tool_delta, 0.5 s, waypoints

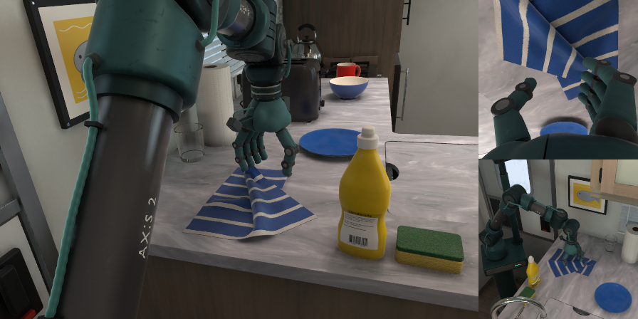R 37 341 717, 0 100 1, -73 -1 68, 71, tips 0 -46 144, 35 43 146, 12 44 147, -12 44 147, -35 44 147. Camera 1331, -3 41 91, 100 8 0

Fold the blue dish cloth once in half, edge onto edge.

R524425497500500473501t500500500i500500500m500500500r500500500l500500500
